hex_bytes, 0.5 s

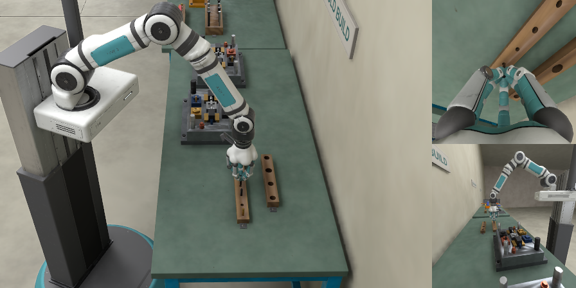R 103 1241 1311, 0 100 0, 97 0 -24, 1, tips 0 -9 147, 9 -2 147, 4 7 147, -5 7 147, -8 -3 147. Base. Camera 2164, 1 64 77, 100 -1 0

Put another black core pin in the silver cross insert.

A3F6BF3AF800800800DD48008008008017F1805800800800800800800800800800800800800
